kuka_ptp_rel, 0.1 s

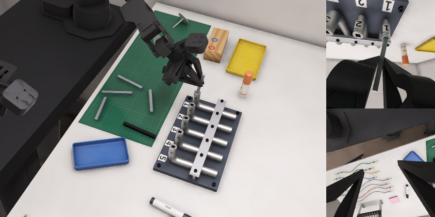R joints 49 -8 89 1 101 50, 258 -233 260, -3 -1 -100, 1 100 -1, 66. L joints 40 22 88 -49 49 64, 550 214 122, 71 15 -69, -4 98 17, 7. Camera 732 -597 899, -22 64 -74, 91 40 7

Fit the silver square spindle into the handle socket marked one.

L: PTP_REL {A1 -0.07, A2 0.27, A3 -0.49, A4 0.34, A5 0.32, A6 -0.37}
L: GRIP(0.0)
